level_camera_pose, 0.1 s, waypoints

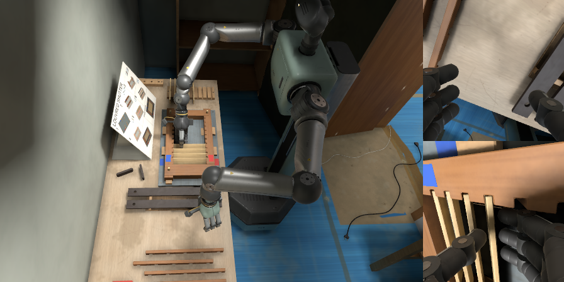R -43 1250 886, 3 83 -56, -5 56 82, 12, tips 0 -17 145, 23 14 146, 0 13 146, -23 14 147. L 80 1153 470, 0 100 1, -42 -1 91, 72, tips 0 46 145, 23 -44 147, 0 -44 146, -23 -44 147. Base. Camera 1289, 7 81 59, 100 -9 0
R489813471503583444495556582012t500500500i500500500m500500500r500500500 L520788367500600501458499591072t500500500i500500500m500500500r500500500 B500500500

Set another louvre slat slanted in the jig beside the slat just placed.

R489810474504583444495556583013t500501500i500500499m500501500r500500499 L520788367500600501459499591073i500499500r500499500 B499500499
